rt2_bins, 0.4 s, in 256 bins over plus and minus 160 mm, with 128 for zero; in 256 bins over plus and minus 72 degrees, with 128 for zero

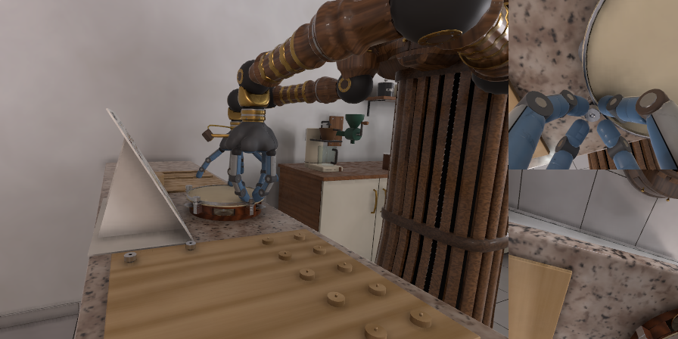R 498 -342 909, 2 3 -100, 45 89 4, 195, tips 0 -137 159, 138 0 162, 0 138 161, -138 0 162. L 576 -23 941, 0 0 -100, 47 -88 0, 22, tips 0 22 179, 20 0 178, 0 -20 178, -20 0 178. Base. Camera 863 656 1121, -39 -91 -16, -92 39 3

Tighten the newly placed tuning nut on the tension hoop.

0 128 128 128 128 128 128 0 128 128 128 128 128 128 128 128 128 128 128 128 127 128 128 128 128 201 220 128 127 127 128 128 128 128 128 128 128 128 128 128 128 128
